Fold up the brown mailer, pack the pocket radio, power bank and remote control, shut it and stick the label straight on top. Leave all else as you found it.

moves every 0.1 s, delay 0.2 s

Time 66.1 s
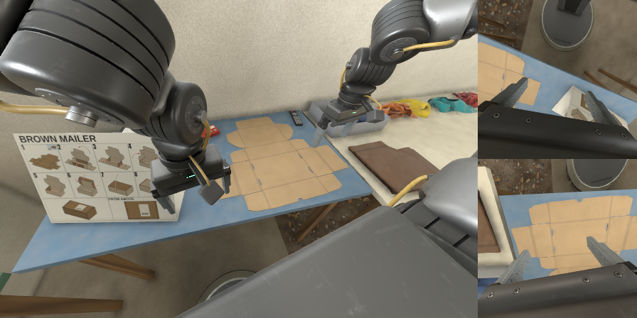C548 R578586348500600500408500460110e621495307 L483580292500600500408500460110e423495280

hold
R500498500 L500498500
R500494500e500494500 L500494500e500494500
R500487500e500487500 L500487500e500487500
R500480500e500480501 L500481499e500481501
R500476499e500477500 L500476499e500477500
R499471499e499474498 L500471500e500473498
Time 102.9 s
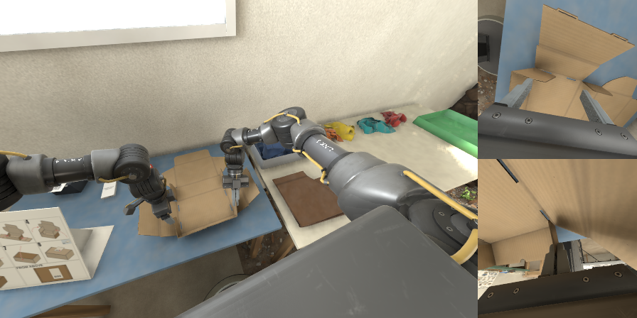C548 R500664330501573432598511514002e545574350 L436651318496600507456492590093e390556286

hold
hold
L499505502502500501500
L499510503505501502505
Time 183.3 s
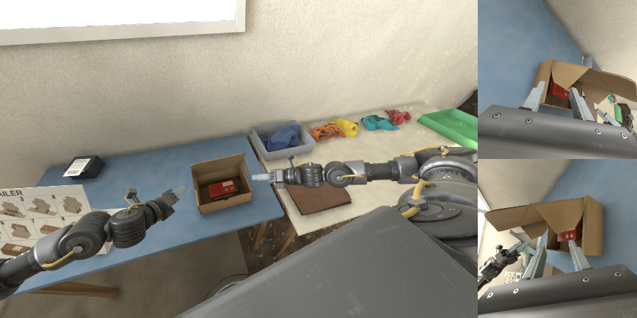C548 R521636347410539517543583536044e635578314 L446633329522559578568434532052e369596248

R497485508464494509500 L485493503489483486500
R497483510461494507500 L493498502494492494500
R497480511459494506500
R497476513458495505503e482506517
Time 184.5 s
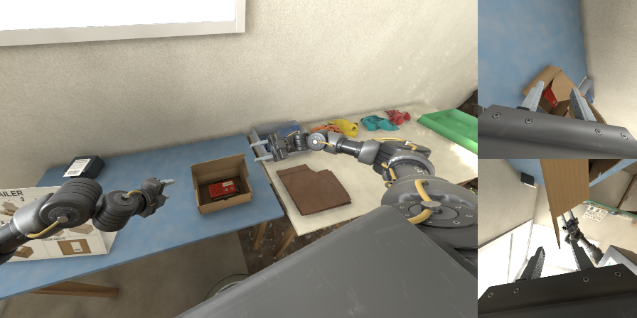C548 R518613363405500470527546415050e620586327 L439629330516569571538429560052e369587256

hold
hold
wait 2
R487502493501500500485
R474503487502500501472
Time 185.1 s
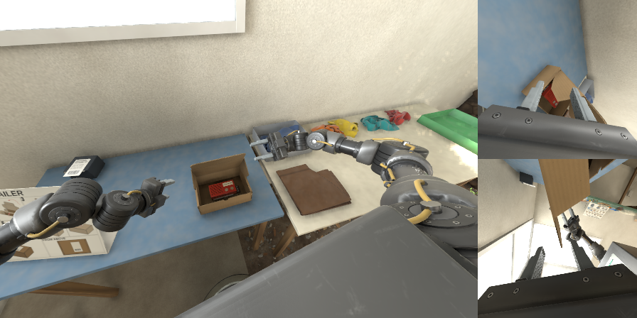C548 R518613363405500470527546415050e620586327 L439629330516569571538429560052e369587256

R466502485
R469500490501500500465
R480499494
hold
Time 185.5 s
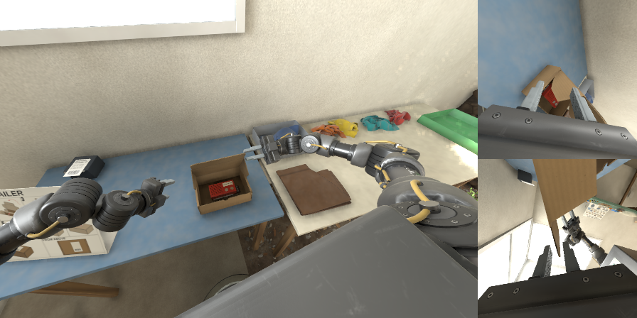C548 R507614358405500469527548416008e616590328 L439629330516569571538429560052e369587256

hold
R501501498502500501500
R503508489510500503500
R506517478519500506500
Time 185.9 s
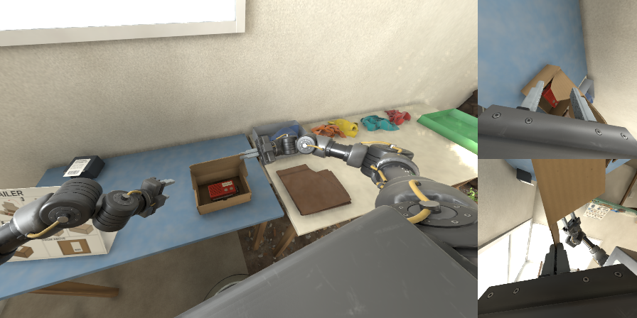C548 R505614357405500470527548417002e615590328 L439629330516569571538429560052e369587256

R509523472524500507500
R509526472525500507500
R508526477525500508500
R506526481525500508500
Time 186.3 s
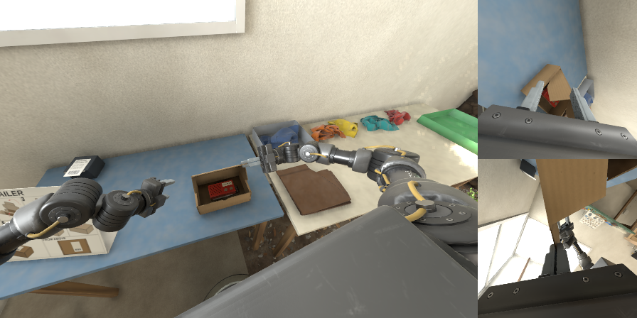C548 R507620349405500470522569431002e618591326 L439629330516568571538429560052e369587257

R505525484526500508500
R504525486526500508500
R504525487526501508500
R503523489526501508500
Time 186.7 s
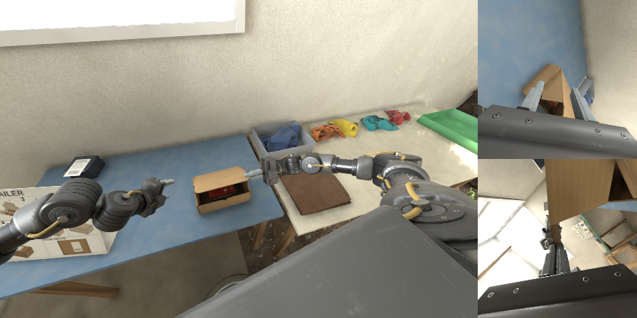C548 R510631341405499469512592462002e620593322 L439629330516569571538429560052e369587256

R502518493526501508500
R501513497526501508500 L503499500500499499500
R500509500526500508500 L517498500496494494500
R500508502526500508500 L533496501492488488500
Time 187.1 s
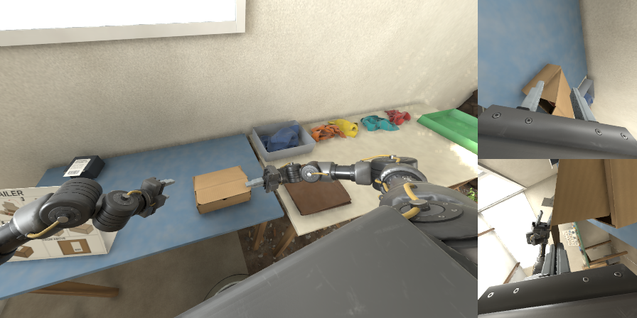C548 R511638337405500469501600495002e620595321 L439629330516568571537429560052e369587256

R499507503526500508500 L544494503489484485500e539462562
R500507504526500508500e494499506 L548495504488483485500e543449563
R499506505526500508500e494499507 L551496504488483486500e550443559
R499506506526501508500e493500506 L553498504489484486500e555449550
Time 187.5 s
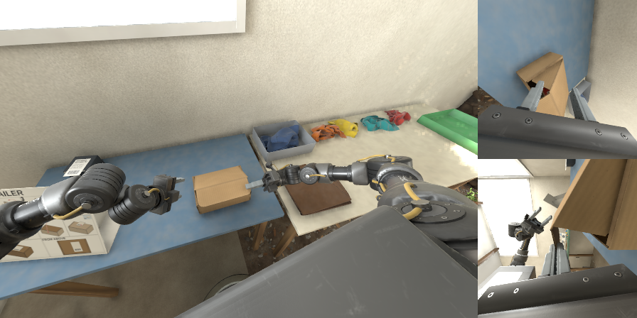C548 R511641338405500469492597525002e618596322 L452628330516573566516432571052e378581270

R497505506526501509500 L555500504490485487500e558454542
R497505506524500508500 L554503505491486487500e555473530
R498503503516500505500 L548513505492488489500
L538521504494491492500
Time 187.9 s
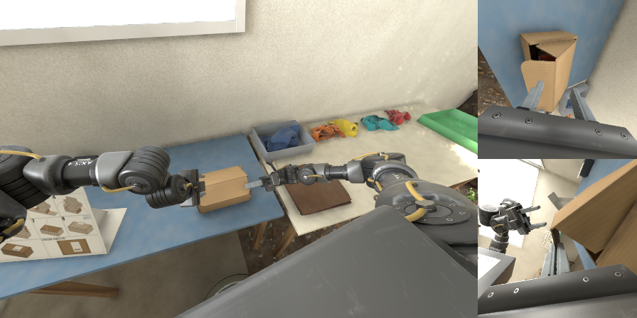C548 R510644341405500470481579559002e615596325 L476628333517579558485444581052e404558294

R500500500502500501500 L521517502497495495500
L508506500
hold
L500499499
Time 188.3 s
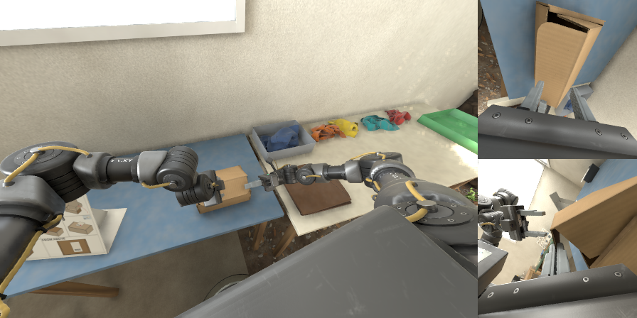C548 R510644341405500470480575564002e614596325 L486634334518581555473450582052e413563297

hold
hold
hold
R500499499
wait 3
L495505504495501499500
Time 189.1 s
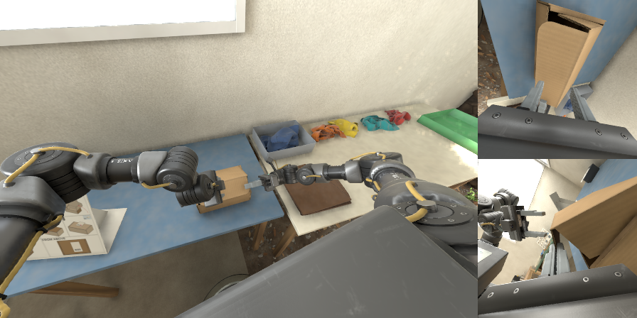C548 R510644341405500470480575563002e614596325 L486633334519581555474450582052e413563297

L491509508491501497500
L489511511489501496500
L491511510491501497500
L494510509494501498500
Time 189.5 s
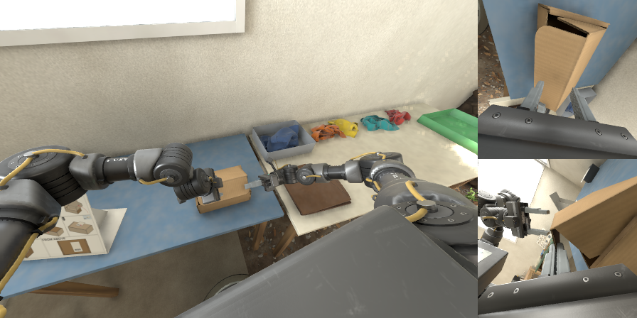C548 R510644341405500470480575563002e614596325 L483636337522586547473459587052e409565295

R500499499501500500514 L496508507498501500500
L498505504
hold
hold
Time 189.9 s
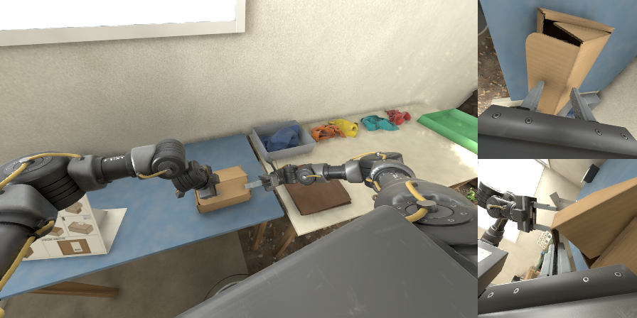C548 R510644341405500470480574564011e614596325 L482639339523588542474464589052e407567294

R502500501
R514500505
R525499510499500499496
R524494518492503493500
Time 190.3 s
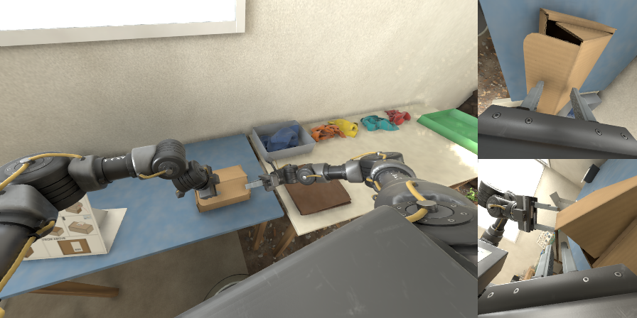C548 R512644342405500470480574564016e615595325 L482640339523588542474464590052e407567294

R513488525485507485493
R500482530479510478500
R490480532476511475500
R482481533476512473500
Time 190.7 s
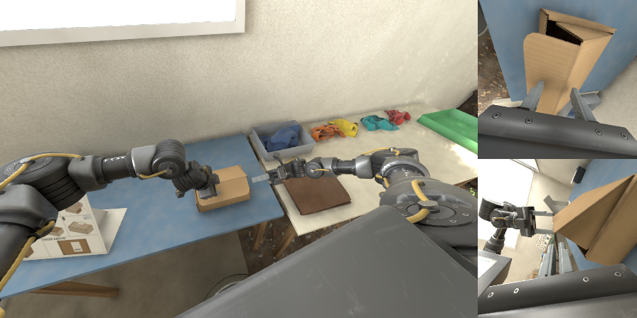C548 R518640351404512476498586551008e621587325 L481640340523588542474464590052e407567294

R477485534478511472492
R468492536483509471500
R459501539488506471500
R452511536495501473500
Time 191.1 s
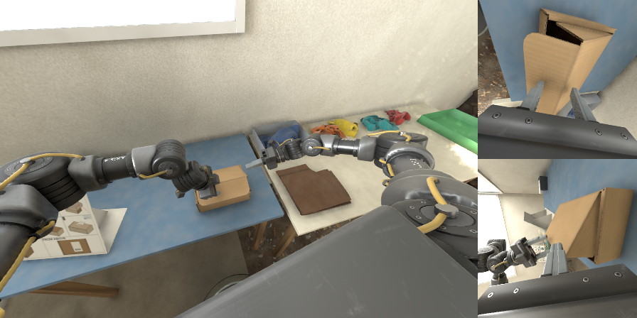C548 R509634364411541482538590521000e614578334 L481640340523588542474464589052e407567295

R450518533500498476500
R450524528503497478500
R452528522504498480500
R454533512505498482500
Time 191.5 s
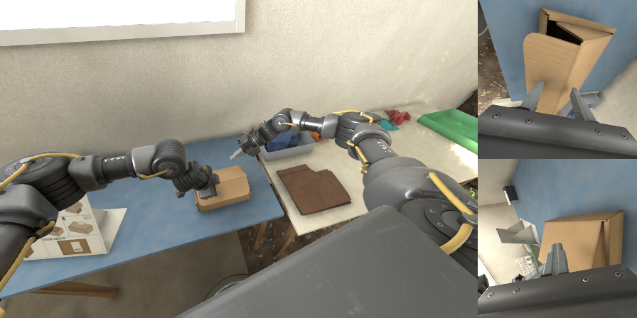C548 R490640377429568481565574519000e585573349 L482640339523588542474464590052e407567294

R460536504505499485500
R474526500503500491500 L500500501501500500500
R490513500
L500501500
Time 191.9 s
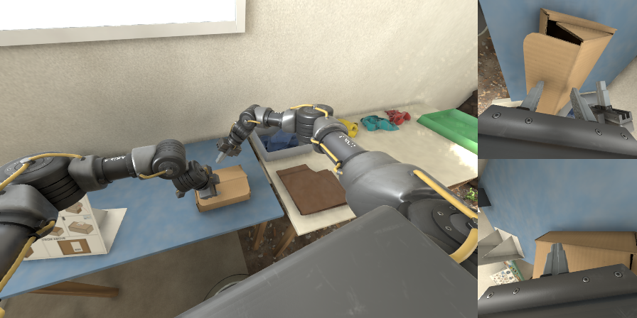C548 R476651380444581483578559523000e562572352 L482640340523588542474464589052e408567294

hold
hold
hold
hold
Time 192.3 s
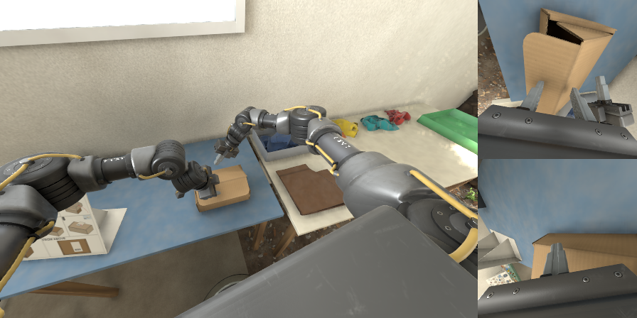C548 R475652380445582484578558523000e557573352 L481640339523587543474463589052e407567294

R499501500
hold
hold
hold
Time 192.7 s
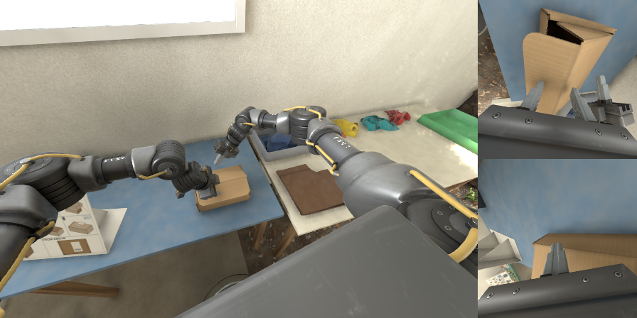C548 R474652380445582484578558523000e557573352 L481640339523587543474463589052e407567294

R501513501
R502526500
R503531498
R503525497 L500501502501500500500
R502514498 L500504507507500502500
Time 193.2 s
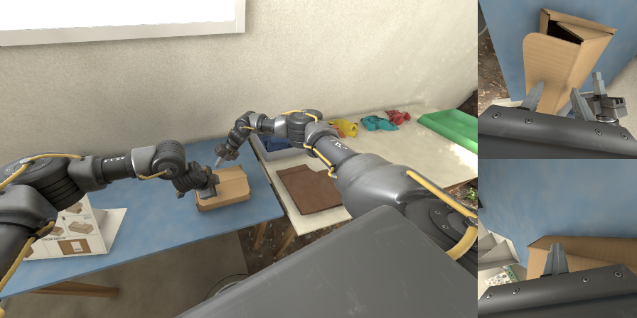C548 R475659380444582484578558523000e556576351 L482640339523587543474463589052e407567294

L499508513512500503500
L498511517506500502500
L497514518497500499500
L498517513497500499500
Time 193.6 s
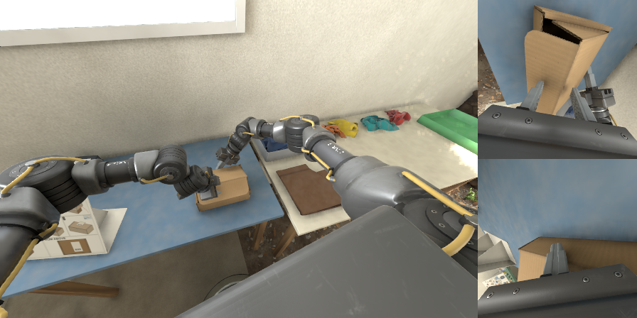C548 R476663380444582484578558523000e555580350 L481642343521584550475455586053e407570294

L500520505503500500500
L502519494507500501500e499514496
L503517487506500501500e499513496
L505514483503500501500
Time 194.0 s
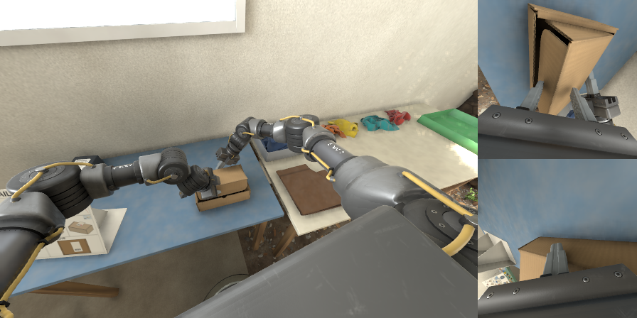C548 R476664380444582484578558523000e555580350 L481649344521584550475456586053e408574293

L505515482499500500500
L504516486497500499500
L503518490496500499500
L502518493496500499500
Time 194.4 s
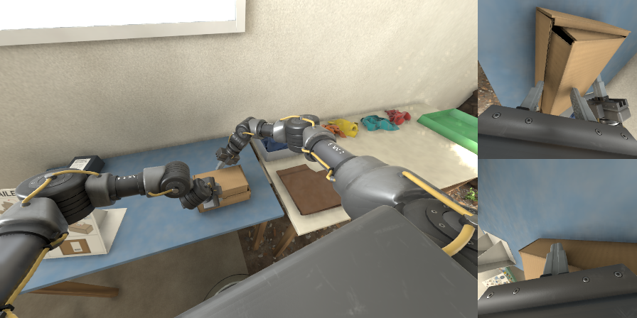C548 R476664379445582484578558523000e555580350 L483654339521583551475454585053e408579292

L502517494496500499500
L501511497497500499500
hold
hold
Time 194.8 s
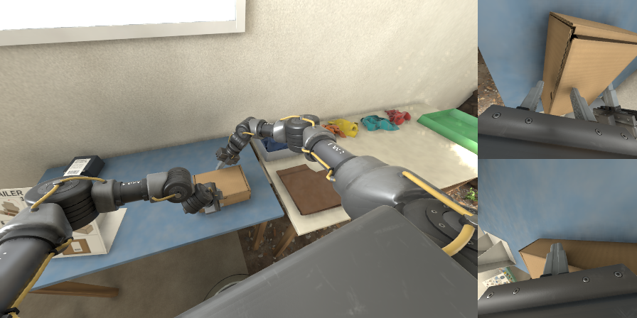C548 R476663379445582484578558523000e555580350 L483660337522585547475458587052e408582291

hold
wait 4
R500480503 L498480498500501501500
R500459507 L494460495500504502500e493468507
R504444510 L478452493502513507500
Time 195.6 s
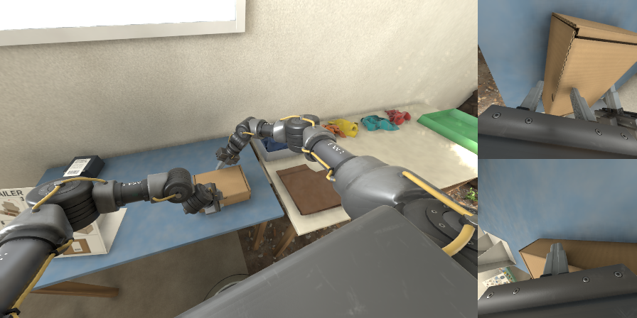C548 R476663379445582484578558523000e555580350 L483660336522586547475459588052e408583290

R511444508 L461461489502522513503
R516444508e522464506 L449468488503528517500
R517444508e521461506 L446470488503530517505
R519446508e519465504 L445471489503531517500
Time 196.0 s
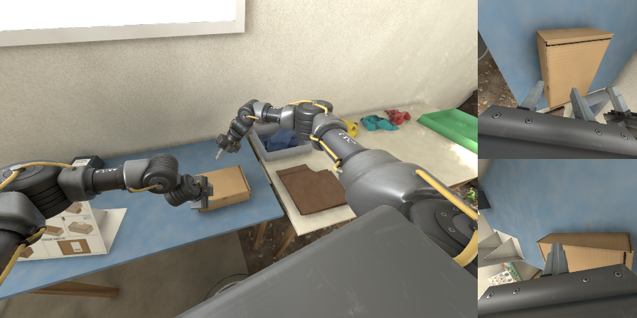C548 R479640384444582484578558523000e562565353 L470643333521588544504455589053e397565290

R520445508e518465501 L445471489504531518500
R520444507e516467499 L446471488504531518500
R519444508 L446471487503531518503
R519444508 L446471488503531518500
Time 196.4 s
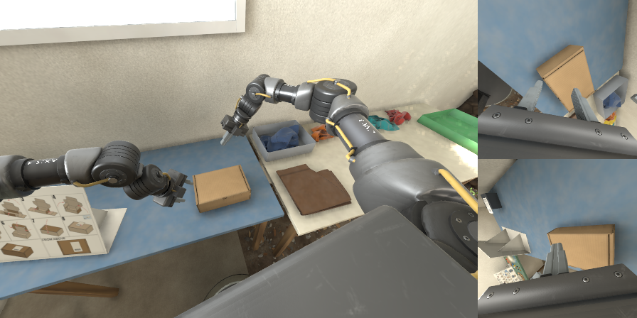C548 R487618387444582484578558523000e570551354 L449631328517590540550457575057e382551280

R518449507 L446472489504531518500
R512466504 L446472489504531518500
L449473489503529517500
L467482493502519511500
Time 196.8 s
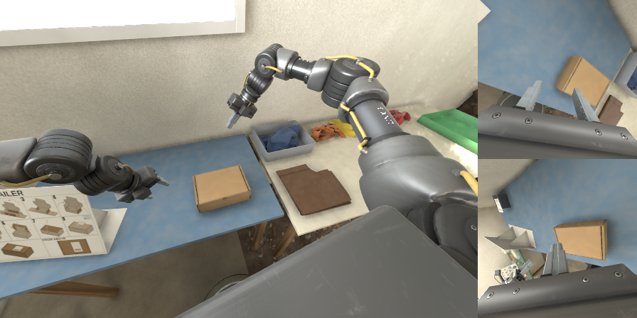C548 R493599390444582484578558523000e574540353 L428620323511591539585471544060e370540266

R499501501 L486493497
Le501495499
hold
hold
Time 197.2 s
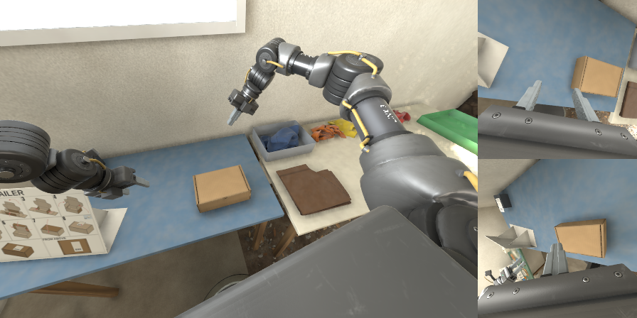C548 R494599390445582484578558523000e574540353 L419616321509592539594479528060e366536260

hold
hold
hold
hold
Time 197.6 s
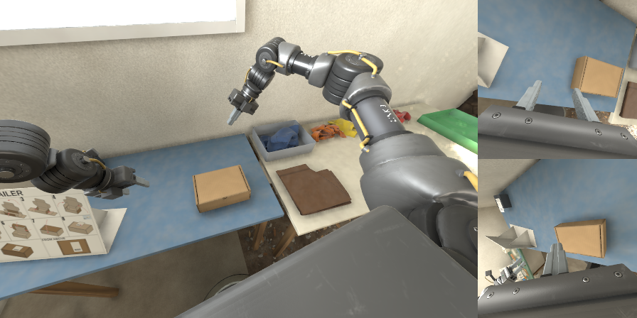C548 R494598390445582484578558523000e573539353 L419615321509592539594479528060e366535260

R500500500 L500500501
R500500499
hold
hold
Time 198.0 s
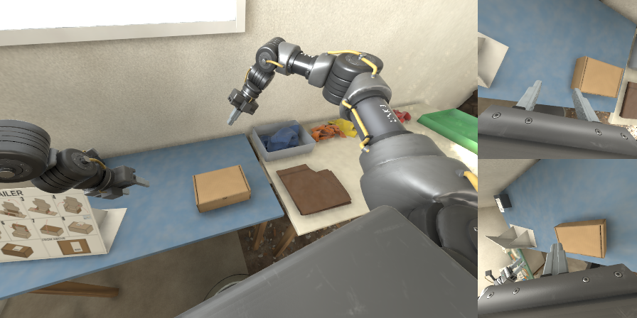C548 R493598390444582484578558523000e573539353 L419615321509592539593479528060e366535260

hold
B500500502
B502500508
B504500517
B507500527
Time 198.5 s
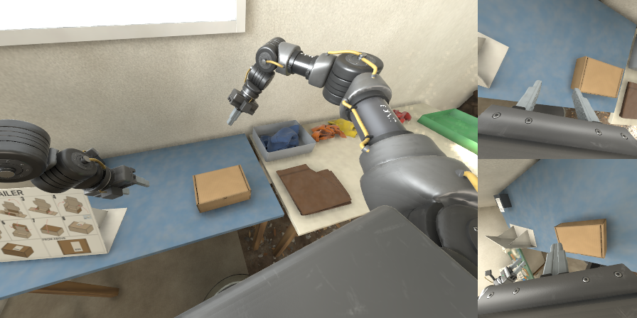C548 R493598390444582484578558523000e573539353 L419615321509592539593479528060e365535260

R497500500 L497501499 B508500536
R497500500 B511500545
R497500500 B512501553
B514501560
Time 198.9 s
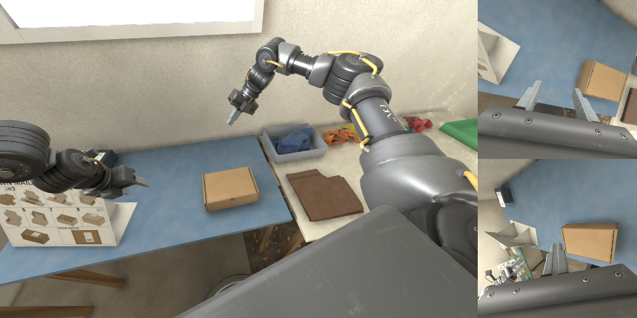C548 R493598389444582484578558523000e573539353 L419615321509592539593479529060e365535259

B515501566
L499500499 B517501571
R499500499 B519501578
B520501582
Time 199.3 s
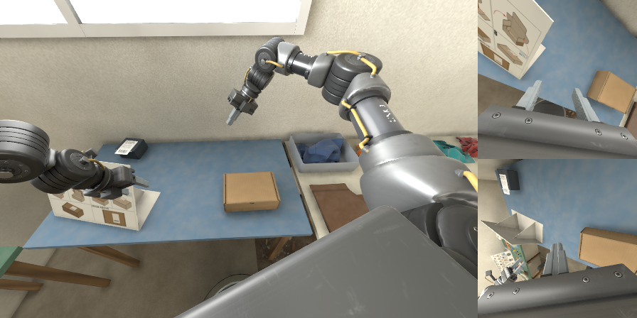C548 R493598390444582484578558523000e572539353 L419615321509592539593479528060e365535259

B520502585
B520502587
R499499499 B520502586
B520502585
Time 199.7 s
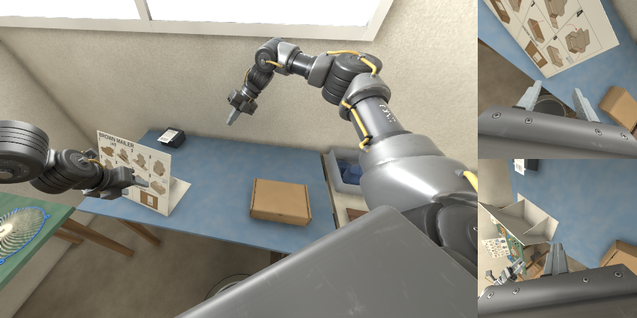C548 R493599389444582484578558523000e573539352 L419615321509592539593479529060e365535259

L500499499 B520502586
B520502584
B519502579
B518502576
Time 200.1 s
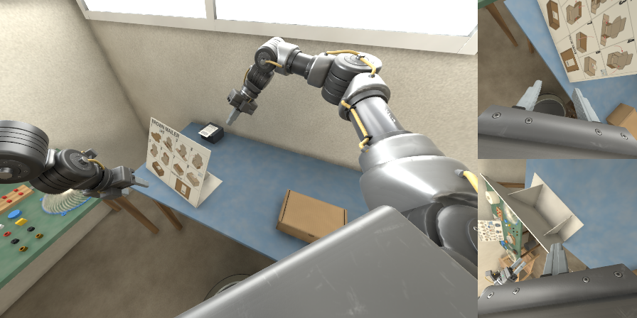C548 R493599389445582484578558523000e572539353 L419615321509592539593479528060e365535259

B516501570
B515501564
L501500500 B513501557
L502500500 B512501551
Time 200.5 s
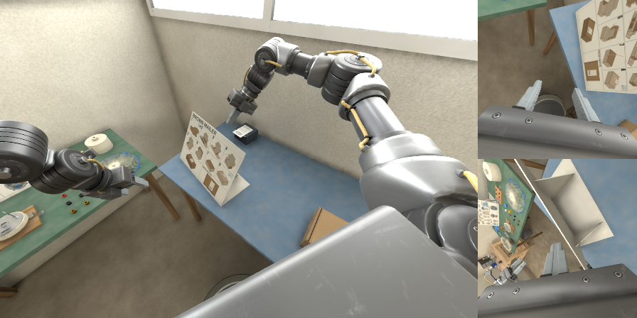C548 R493599389445582484578558523000e576539351 L419615321509592539593479528060e367535261

R501500500 B510501542
B508501533
L501499500 B505501524
R503499499 L502499500 B503501514
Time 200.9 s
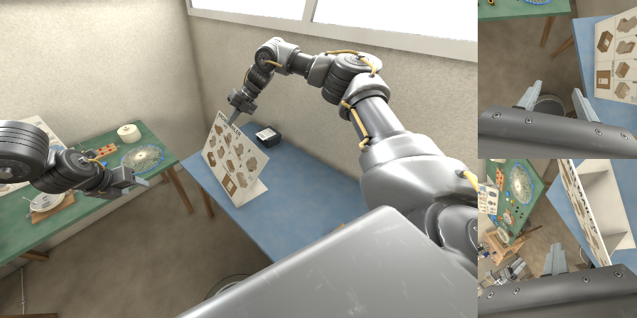C548 R493598389445582484578558523000e575539351 L419616321509592539593479528060e366535261

R504499499 L503499500
hold
hold
hold
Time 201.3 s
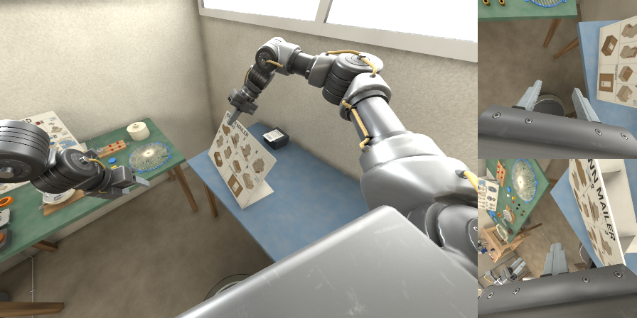C548 R493598389445582484578558523000e573539353 L419615321509592539593479528060e366535260

L499500500
hold
hold
hold
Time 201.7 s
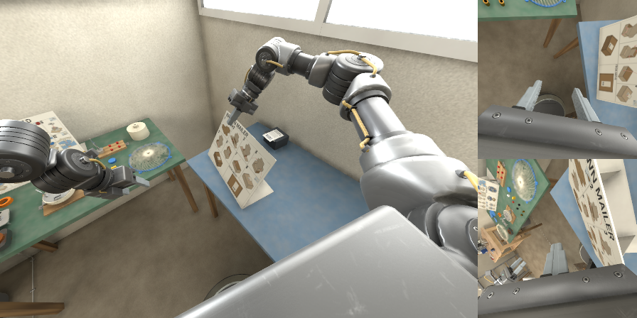C548 R493598389445582484578558523000e573539353 L419616321509592539593479528060e366535260

R518500516502512509510 B500500500
R535502532505524517513
R550508542505533522500
R551514541505534522518
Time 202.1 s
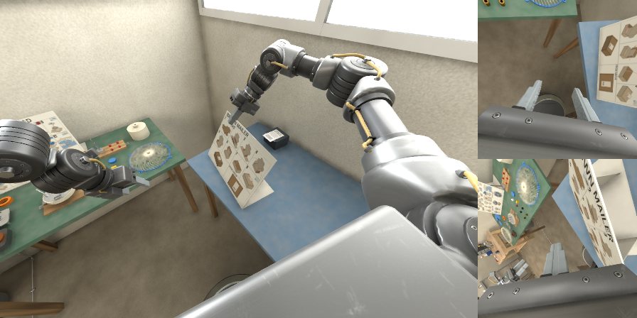C548 R500599395435576495575565514000e587546351 L419616321509592539593478528060e367535260

R548522538504536520500
R543528535504537518504
R539534531504537518500
R539538527504537517504e529535473
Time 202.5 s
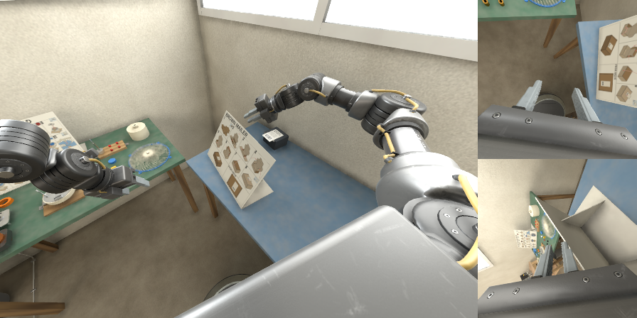C548 R517607410424556533555583486022e611564340 L419615321509592539594479528060e365535260

R541543524503538517500
R541546522503539516503
R537549519504539515500
R534552516504539514500
